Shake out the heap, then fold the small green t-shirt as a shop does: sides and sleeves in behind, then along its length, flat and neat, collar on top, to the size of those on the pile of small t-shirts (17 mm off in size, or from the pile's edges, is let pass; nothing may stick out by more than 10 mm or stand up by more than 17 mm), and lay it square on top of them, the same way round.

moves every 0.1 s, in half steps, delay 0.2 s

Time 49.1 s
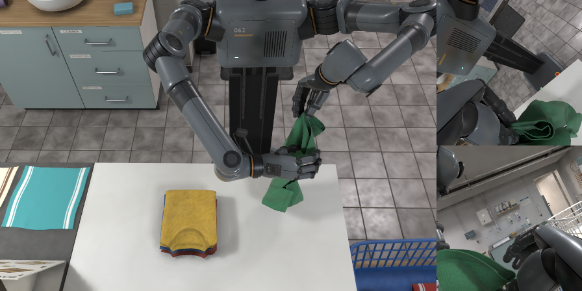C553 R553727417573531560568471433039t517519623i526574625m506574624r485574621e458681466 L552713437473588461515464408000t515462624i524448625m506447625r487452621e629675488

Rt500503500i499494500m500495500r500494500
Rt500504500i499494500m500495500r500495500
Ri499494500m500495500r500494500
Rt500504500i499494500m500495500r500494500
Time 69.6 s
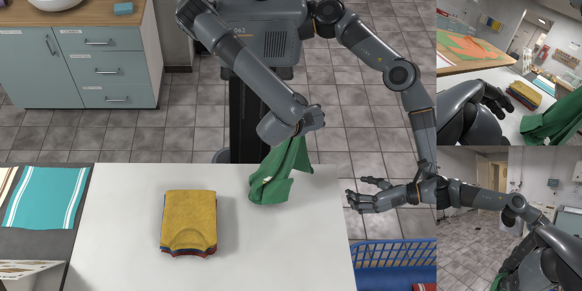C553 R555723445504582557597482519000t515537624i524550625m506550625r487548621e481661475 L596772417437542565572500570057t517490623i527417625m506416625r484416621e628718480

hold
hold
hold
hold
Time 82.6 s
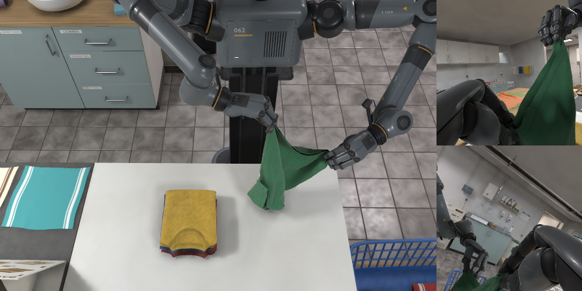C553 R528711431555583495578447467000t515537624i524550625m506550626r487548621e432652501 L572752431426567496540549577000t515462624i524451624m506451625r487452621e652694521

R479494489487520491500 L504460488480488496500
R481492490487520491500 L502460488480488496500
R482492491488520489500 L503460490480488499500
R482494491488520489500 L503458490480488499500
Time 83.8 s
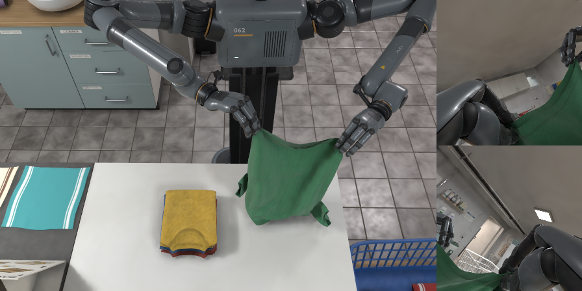C553 R516707422558565450548424457000t515537624i524550625m506550626r487548621e409678509 L575726422438561451527576559000t515462624i524451624m506451625r487452621e650685533

R489498492490516493500e485568499 L500464491483490498500
R490494490487518491500e488570496 L498462490483490498500
R488494489487518491500e491574495 L498462490484490496500
R490494490489516492500e496574491 L498466490484490496500
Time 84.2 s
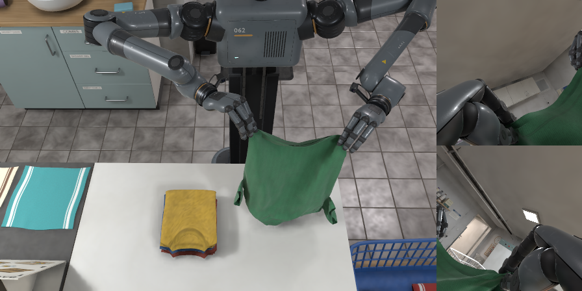C553 R513706420555559440540419457000t514537624i524549625m506550626r487548621e405692509 L575719420442556440524582553000t515462624i524451624m506451625r487452621e650684534

R493498492490514493500 L496468491485492499500
R493498492490514493500 L496470491487492500500
R495498493492512494500e503556495 L499474493488492498500
R497498494494510494500e506560494 L498476495490494497500
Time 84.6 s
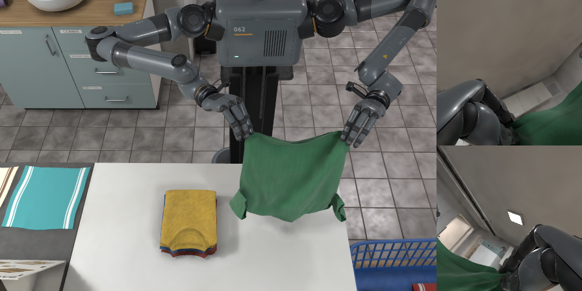C553 R511705417550550430530413460000t514538624i524550625m506550626r487548621e404707508 L575712417448549430522587545000t515462624i524451624m506451625r487452621e650682533

R496498495494510494500e513568493 L497478496492494498500
R496498495493510496500e517570493 L497480496491494500500
R497498496495508497500e519566494 L496484495491496500500
R497500496496506498500 L497488496
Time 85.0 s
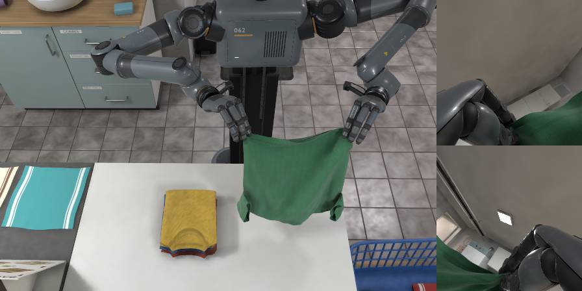C553 R509705416547545424523411462000t514538624i524550625m506550626r487548621e405720507 L574707415452545424522589539000t515462624i524452624m506451625r487452621e650683533

L501494498498498499500
R502498501498500499500
R501498503 L499500502
hold
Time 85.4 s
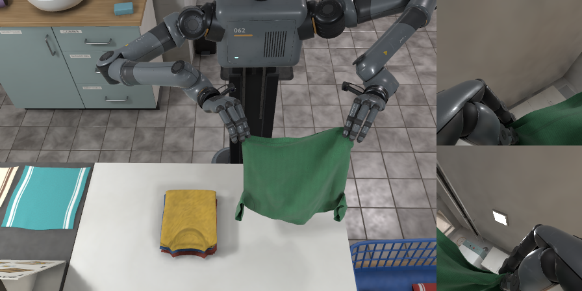C553 R509705415544543421521410463000t514538624i524550625m506550626r487548621e408729506 L574705415454543422522591537000t515462624i524452624m506451625r487452621e650683532

hold
hold
hold
hold
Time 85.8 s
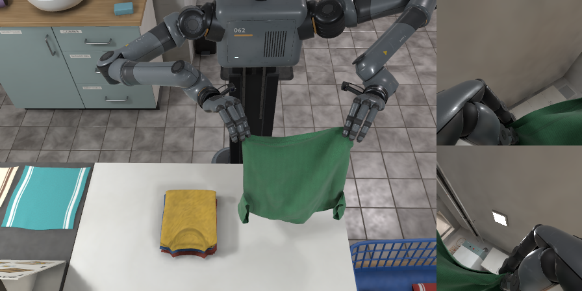C553 R509705415545542421521409463000t514538624i524550625m506550626r487548621e408729506 L574705415454542422522591537000t515462624i524452624m506451625r487452621e650683532

hold
hold
hold
hold
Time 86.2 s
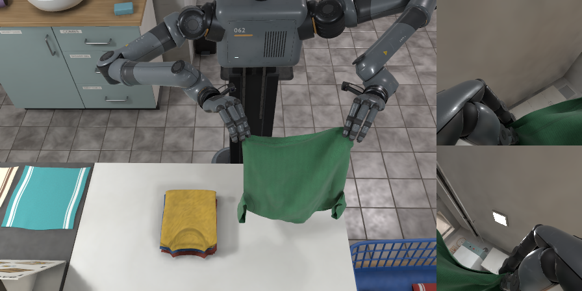C553 R509705415545542421521409463000t514538624i524550625m506550626r487548621e408729506 L574705415454543422521591537000t515462624i524452624m506451625r487452621e650683532

hold
hold
hold
hold
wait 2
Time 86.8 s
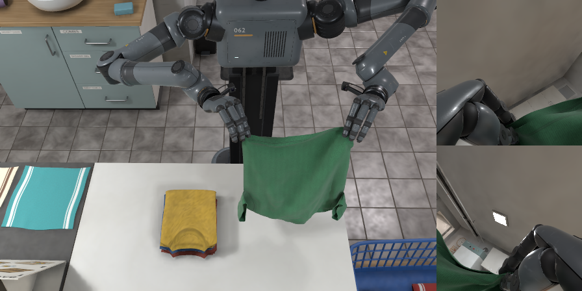C553 R509705415545542421521409463000t514538624i524550625m506550626r487548621e408729506 L574705415454543422521591537000t515462624i524452624m506451625r487452621e650683532

hold
hold
hold
R500494500 L500492500
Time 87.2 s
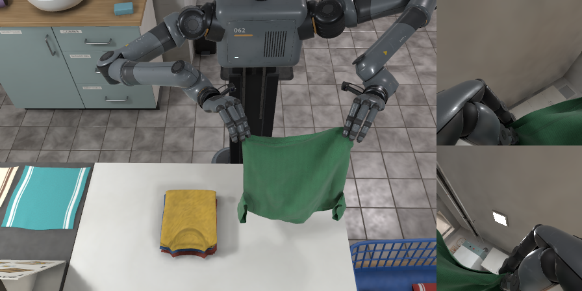C553 R509705415545542421521409463000t514538624i524550625m506550626r487548621e408729506 L574705415454543422521591537000t515462624i524452624m506451625r487452621e650683532

R500460500e508500486 L504460502
R502422501498500499500e512498473 L505422503497502501500
R503392511488500493500e515496467 L510392512487500507500
R503384520479500489500 L509384521480500512500
R502424517485500490500 L507422517484500509500
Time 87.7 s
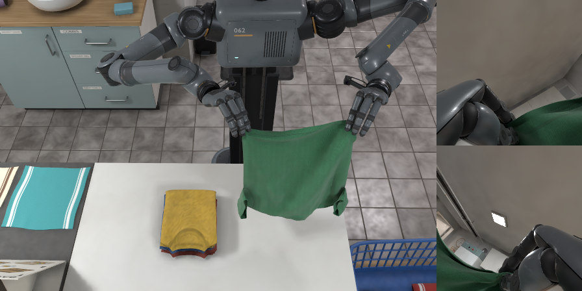C553 R509696415545542421521409463000t514538624i524550625m506550626r487548621e409729503 L575696415454542422521591536000t515462624i524452624m506451625r487452621e649682534

R500476504 L503474504494500503500
R498510478504500502500 L500510479504500497500
R497524460511500506500 L498526461510500494500
R498530453512500507500 L500530453513500493500
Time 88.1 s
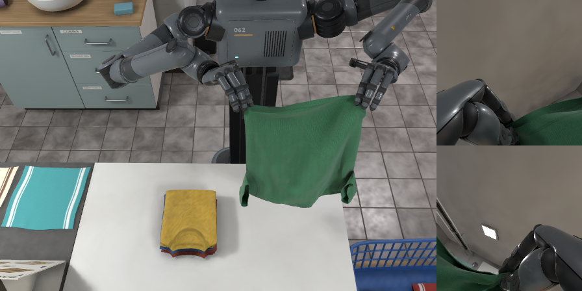C553 R510680418547531417515405473000t514538624i524550625m506550626r487548621e411728499 L576679418452531418516595527000t515462624i524452624m506451625r487452621e649680539

R499530454511500508500 L499530454513500493500
R500528457511500508500 L499526459513500493500
R499526459512500507500 L501526460513500493500e497500460
R499526459512500507500 L499526459513500493500
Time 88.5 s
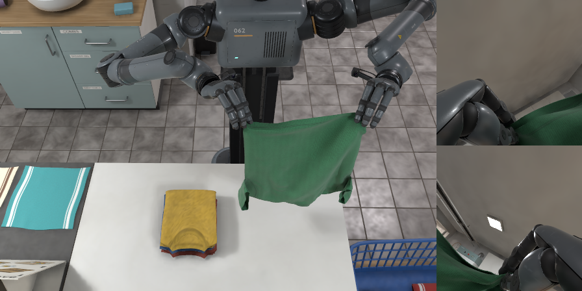C553 R509686409545540420520409465000t514538624i524550625m506550626r487548621e411723497 L576686408453540421521591535000t515462624i524452624m506451625r487452621e649682530

R498528456512502507500 L498526458511500492500
R498528456514502508500 L498530456513500493500
R500528457514500508500 L498526456513500493500
R498522465511500506500 L500518466511498492500
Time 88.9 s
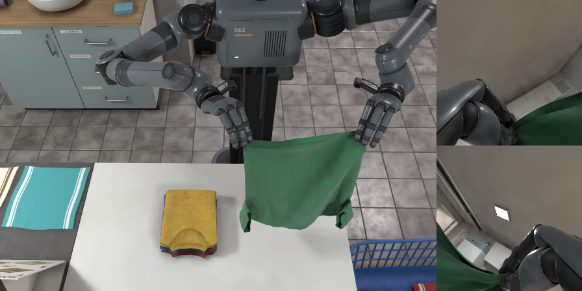C553 R509692400542550424524413456000t514538624i524550625m506550626r487548621e412718493 L576692399456550426525587543000t515462624i524451624m506451625r487452621e648682521

L501512485
R498472538489500494500 L504474536490500506500
R504412620466498482500e476550544 L508418617467500519500
R505378670452500475500e482574551 L509378670452498526500
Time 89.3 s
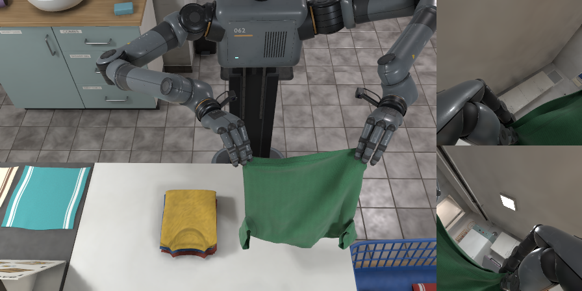C553 R509697392540558429528418450000t514538624i524550625m506550626r487548621e414714490 L576697392458558430529582550000t515461624i524451624m506451625r487452621e645676515

R499410629466502482500e492552532 L501408630465500520500
R497472539489500494500e501516507 L494472540490502506500
R497542437514500508500 L492540434515502492500
R497586369530500516500 L494586367532500483500
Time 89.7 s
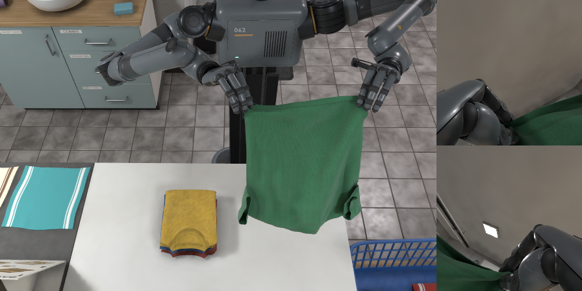C553 R510677419546532417516405472000t514538624i524550625m506550626r487548621e410725498 L577677418452531418516595527000t515462624i524451624m506451625r487452621e650684538

R498598354537500520500 L496600355536500479500
R497578390532500517500 L498578393530502482500
R497536455516502508500 L500534457515500490500
R500500518500500500500 L504500518501498498500
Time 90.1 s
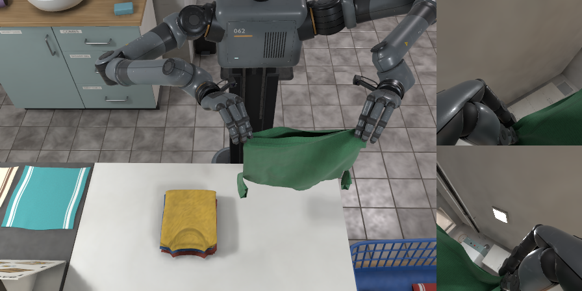C553 R509692398543550425525414456000t514538624i524550625m506550626r487548621e412717493 L576692397456551426526586544000t515461624i524451624m506451625r487452621e647679521

R501484571489500494500 L504482570490498506500
R500482589486500492500 L503484588486500509500
R502490573491500495500 L500492572490500506500
R502498547 L498498546
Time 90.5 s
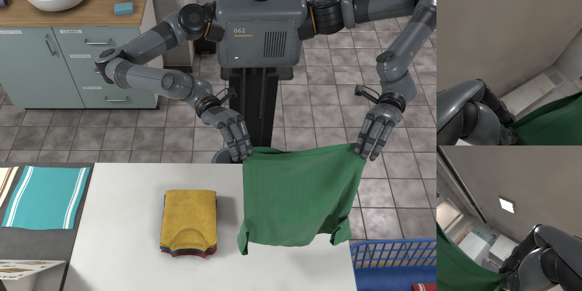C553 R509696398542554427526416453000t514538624i524550625m506550626r487548621e412716493 L576696397457554428528584547000t515461624i524451624m506451625r487452621e647679520

R500502521 L498500521
R498502508 L500502509
hold
R501500503
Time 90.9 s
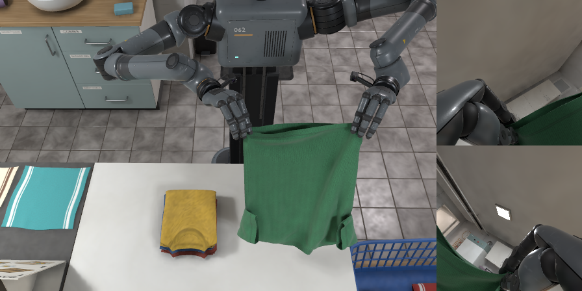C553 R509694410542550424524413456000t514538624i524550625m506550626r487548621e409718499 L576694409456550425525587543000t515461624i524451624m506451625r487452621e649682530

hold
hold
hold
hold
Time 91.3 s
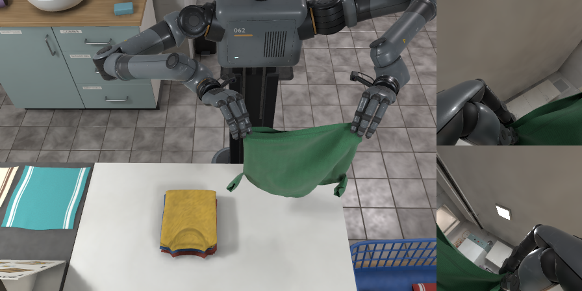C553 R509695410543550425524413456000t514538624i524550625m506550626r487548621e409718499 L576695410456550425525587543000t515461624i524451624m506451625r487452621e649682531

hold
L499498502
hold
hold
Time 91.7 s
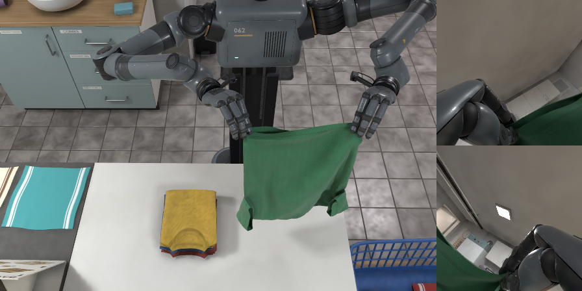C553 R509695410543550425524413456000t514538624i524550625m506550626r487548621e409718499 L576695409456550426525587543000t515461624i524451624m506451625r487452621e649682531

hold
hold
hold
hold
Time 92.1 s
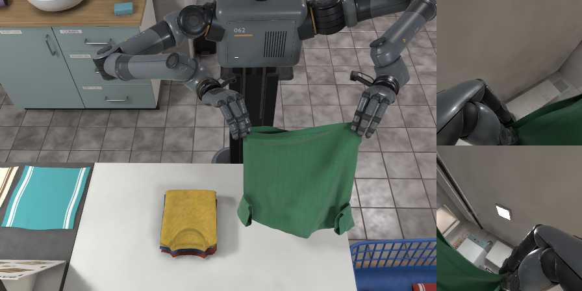C553 R509695410543550425524413456000t514538624i524550625m506550626r487548621e409718499 L576694410456550426525587543000t515461624i524451624m506451625r487452621e649682531

hold
hold
hold
L500500500
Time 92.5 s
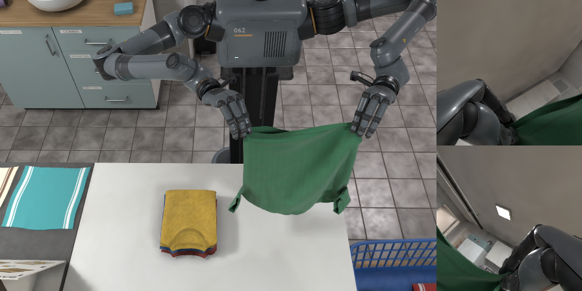C553 R509695410543550425524413456000t514538624i524550625m506550626r487548621e409718499 L576694410456550426525587543000t515461624i524451624m506451625r487452621e649682531

hold
hold
hold
hold
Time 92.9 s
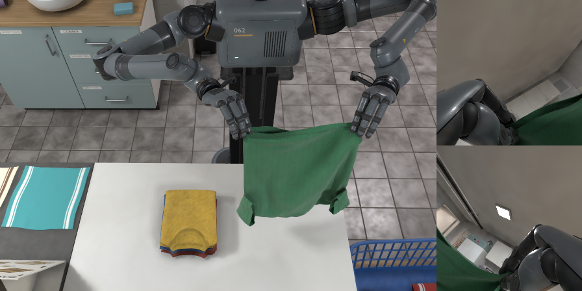C553 R509695410543550425524413456000t514538624i524550625m506550626r487548621e409718499 L576695410456550426525587543000t515461624i524451624m506451625r487452621e649682531

hold
hold
hold
hold
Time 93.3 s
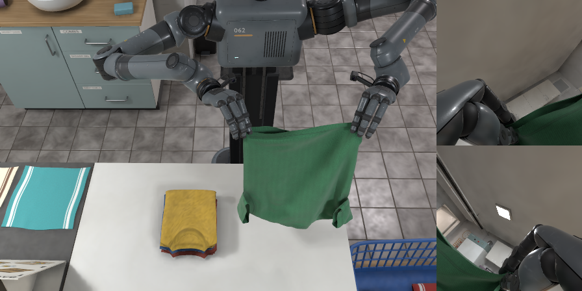C553 R509695410543550425524413456000t514538624i524550625m506550626r487548621e409718499 L576695410456550426525587543000t515461624i524451624m506451625r487452621e649682531

hold
hold
hold
hold
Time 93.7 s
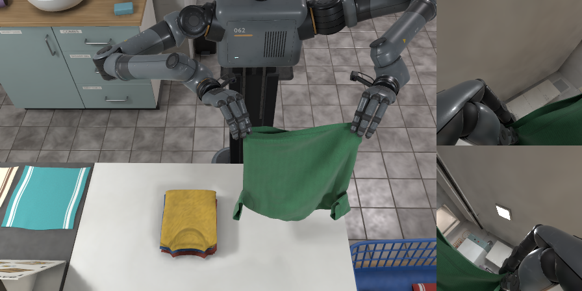C553 R509695410543550425524413456000t514538624i524550625m506550626r487548621e409718499 L576695410456550426525587543000t515461624i524451624m506451625r487452621e649682531

hold
hold
hold
hold
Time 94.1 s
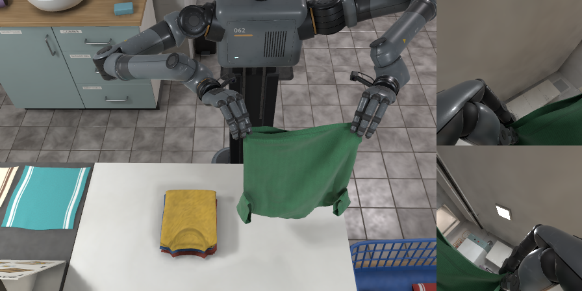C553 R509695410543550425524413456000t514538624i524550625m506550626r487548621e409718499 L576695410456550426525587543000t515461624i524451624m506451625r487452621e649682531

hold
hold
hold
hold
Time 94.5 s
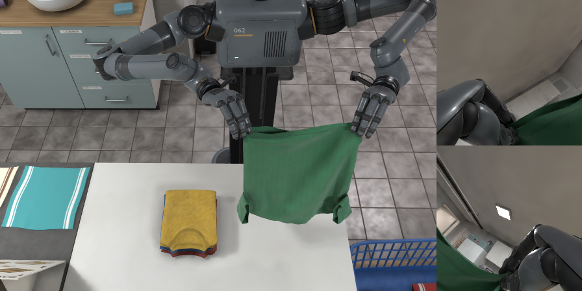C553 R509695410543550425524413456000t514538624i524550625m506550626r487548621e409718499 L576695410456550426525587543000t515461624i524451624m506451625r487452621e649682531

hold
hold
hold
hold
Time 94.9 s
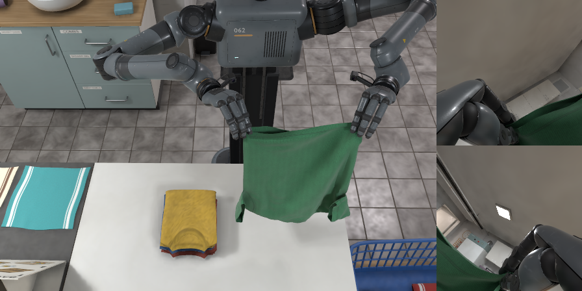C553 R509695410543550425524413456000t514538624i524550625m506550626r487548621e409718499 L576695410456550426525587543000t515461624i524451624m506451625r487452621e649682531

hold
hold
hold
hold
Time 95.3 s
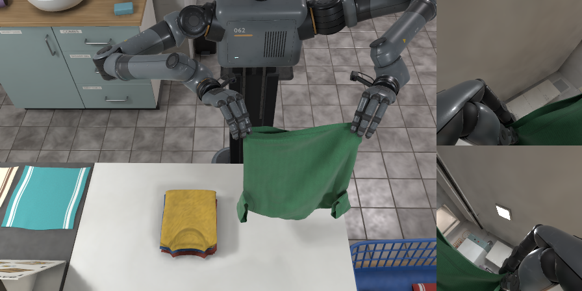C553 R509695410543550425524413456000t514538624i524550625m506550626r487548621e409718499 L576695410456550426525587543000t515461624i524451624m506451625r487452621e649682531

hold
hold
hold
hold
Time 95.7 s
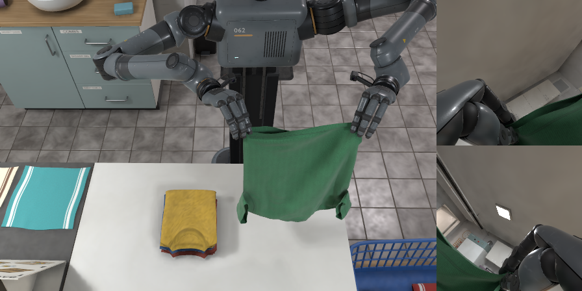C553 R509695410543550425524413456000t514538624i524550625m506550626r487548621e409718499 L576695410456550426525587543000t515461624i524451624m506451625r487452621e649682531

hold
hold
hold
hold
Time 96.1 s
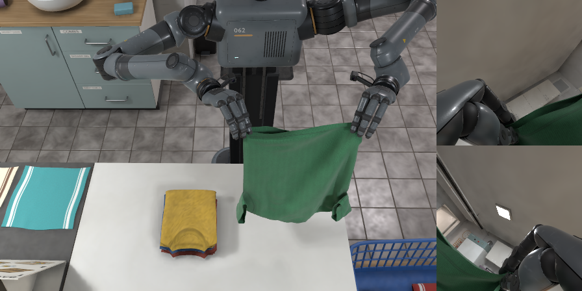C553 R509695410543550425524413456000t514538624i524550625m506550626r487548621e409718499 L576695410456550426525587543000t515461624i524451624m506451625r487452621e649682531

hold
hold
hold
hold
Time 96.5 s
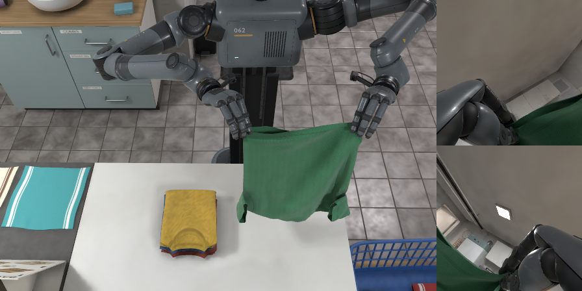C553 R509695410543550425524413456000t514538624i524550625m506550626r487548621e409718499 L576695410456550426525587543000t515461624i524451624m506451625r487452621e649682531

hold
hold
hold
hold
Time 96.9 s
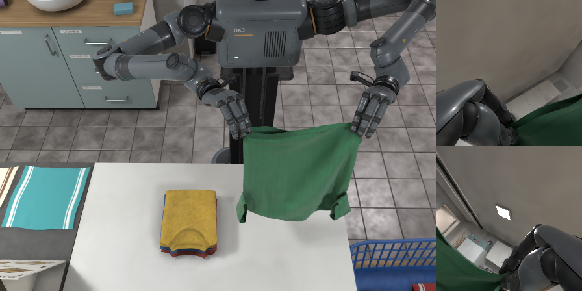C553 R509695410543550425524413456000t514538624i524550625m506550626r487548621e409718499 L576695410456550426525587543000t515461624i524451624m506451625r487452621e649682531

hold
hold
hold
R499500493 L502500492
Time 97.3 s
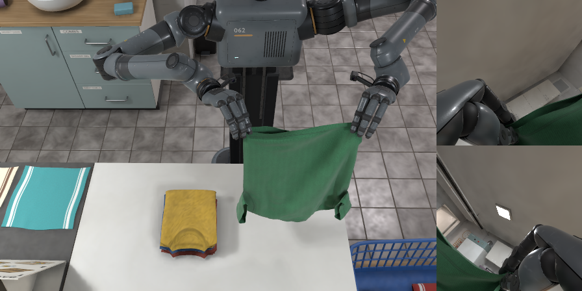C553 R509695410543550425524413456000t514538624i524550625m506550626r487548621e409718499 L576695410456550426525587543000t515461624i524451624m506451625r487452621e649682531

R502500483 L502500483
R503500477501500498500 L502500476502500501500
R501500473 L502500474501502503500
R502500471501498498500 L503500472
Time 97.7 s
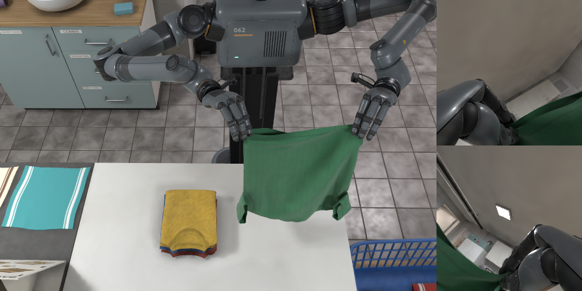C553 R510695408543550425524413456000t514538624i524550625m506550626r487548621e409718498 L576695407456550426525587543000t515461624i524451624m506451625r487452621e649681529

R503498470 L504500471502500501500
R501498469501500498500 L504498468502500501500
R503500465501500498500 L504498463501500503500e492490468
R503500461502498496500e516506479 L506500460
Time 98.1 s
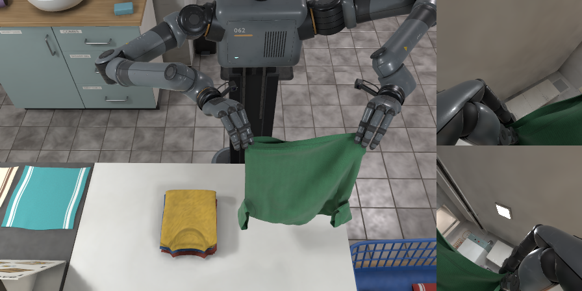C553 R510695401544550426524414456000t514538624i524550625m506550626r487548621e411718495 L577695401454551427525586544000t515461624i524451624m506451625r487452621e648681524

R502500458e516504479 L504500459501500503500
R501502455501500498500 L506502455
R504498454500500496500 L505500453501502503500
R504500450 L506500451501502503500
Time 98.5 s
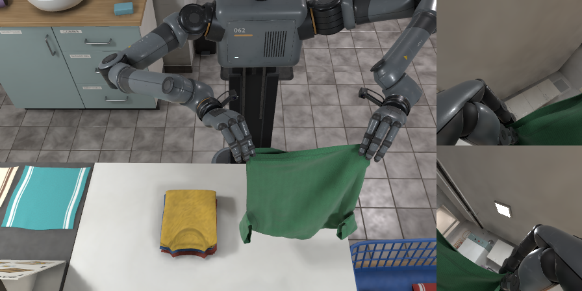C553 R511695392545550427522414455000t514538624i524550625m506550626r487548621e415718490 L578695392453550428523586545000t515461624i524451624m506451625r487452621e647680517

R503500447502498496500 L508500447501500503500
R502500445502498496500 L507500445503500504500
R501502442502498496500 L506502442503500504500
R504502437503498499500 L506500438502500501500e480520448
